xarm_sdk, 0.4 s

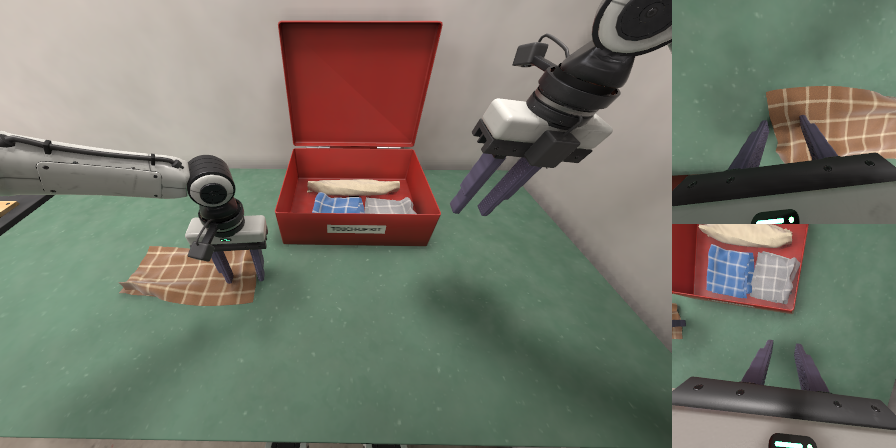R 456 -233 1013, 15 11 -98, 0 -99 -11, 40. L 441 207 815, -1 7 -100, -13 99 7, 58. Base. Head 0 46. Camera 150 0 1281, 70 0 -72, 0 -100 0
right.set_servo_cartesian([456.4, -233.4, 1012.6, -173.8, -8.3, -1.0])
right.set_gripper_position(267)
left.set_servo_cartesian([440.6, 207.2, 814.8, 176.0, 0.1, -172.7])
left.set_gripper_position(386)
base.move(0.0, 0.0, 0.0)
head.move(0.1, 45.8)

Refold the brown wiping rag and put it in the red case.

right.set_servo_cartesian([456.6, -233.4, 1012.4, -173.8, -8.3, -1.0])
left.set_servo_cartesian([439.7, 207.1, 810.6, 175.9, 0.1, -172.7])
left.set_gripper_position(388)
base.move(-0.2, 0.0, 0.0)
